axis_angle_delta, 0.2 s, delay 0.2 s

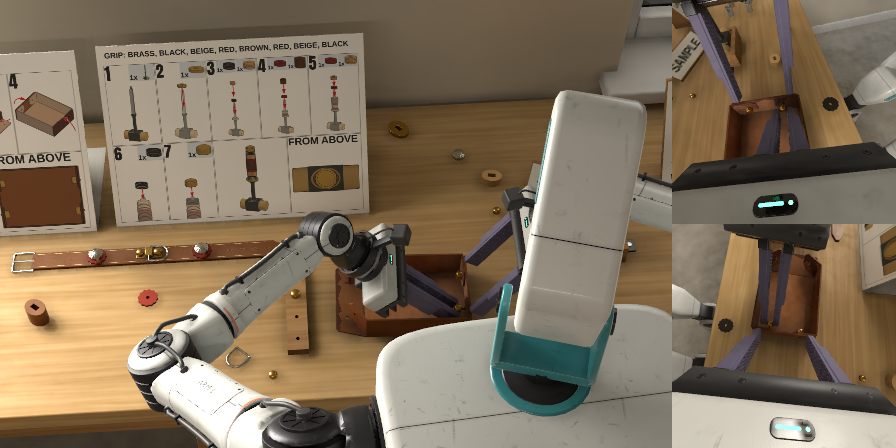R 474 -60 53, 7 51 -86, 99 -13 0, 84. L 448 -9 30, -10 -70 -71, -99 14 0, 13. Base. Camera -490 271 1407, 63 -7 -77, -14 -99 -2

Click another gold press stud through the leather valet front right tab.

right position: -0.2 0.0 -0.9; rotation: -0.89 0.43 -0.13 1.0; gripper: 8.4
left position: 0.0 -0.4 -0.1; rotation: 0.89 0.11 0.44 0.1; gripper: 0.0
